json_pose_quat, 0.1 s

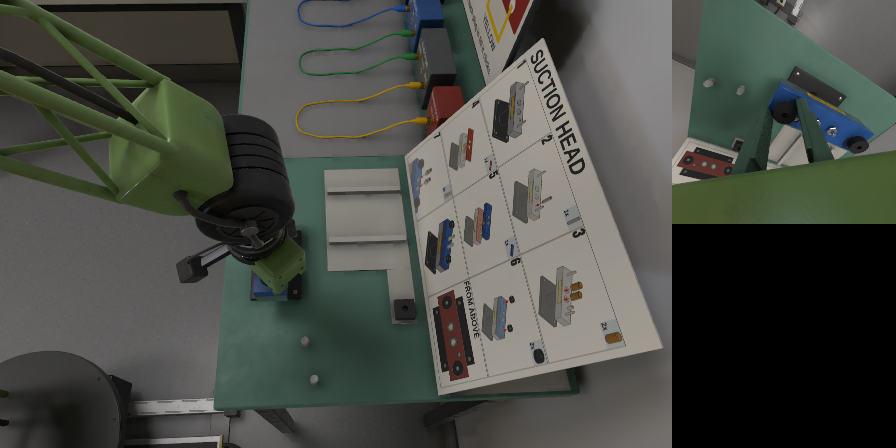R 718 -28 94, 0 0 -100, -47 88 0, 32. Base. Camera 726 -272 674, 16 45 -88, 95 -30 2
{"arm": {"position": [0.718, -0.028, 0.094], "rotation": [0.002, -0.241, 0.970, 0.001], "gripper": 0.032}, "base": [0.000, 0.000, 0.000]}

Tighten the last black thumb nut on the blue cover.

{"arm": {"position": [0.717, -0.027, 0.095], "rotation": [0.001, -0.406, 0.914, 0.002]}}
